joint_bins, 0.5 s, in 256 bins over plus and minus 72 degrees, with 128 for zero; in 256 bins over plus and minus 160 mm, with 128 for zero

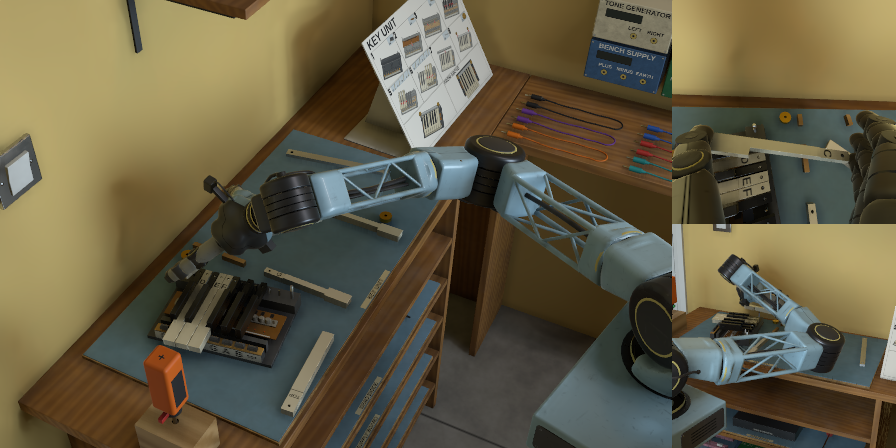R joints 26 100 105 109 -141 93 151, 838 261 113, 73 4 -68, 14 -99 10, 152, tips 0 -101 171, 30 97 174, 0 96 174, -30 99 173. Torso joints 444. Camera -124 1021 1223, 49 -57 -67, -76 -65 0

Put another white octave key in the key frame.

122 130 123 130 120 109 117 255 128 128 128 128 128 128 128 128 128 128 128 128 129
